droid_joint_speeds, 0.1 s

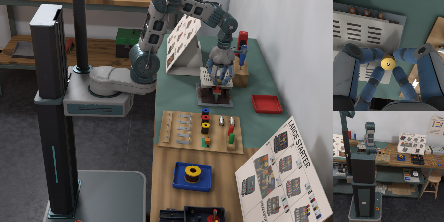R joints 14 -25 7 112 -1 61 139, 549 24 124, -1 1 -100, -60 -80 0, 32, tips 0 -25 158, 26 0 158, 0 25 158, -25 0 157. Torso joints 579. Base. Camera 216 -1570 1017, 6 83 -55, 100 -3 6

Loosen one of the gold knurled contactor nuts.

[-0.09, 0.18, -0.04, 0.06, -0.07, -0.03, 0.72, 0.79, 0.000, 0.000, 0.000, 0.000, 0.000, 0.000, 0.000, 0.000, 0.000, 0.000, 0.000, 0.000, 0.000, 0.000, 0.000, 0.00]
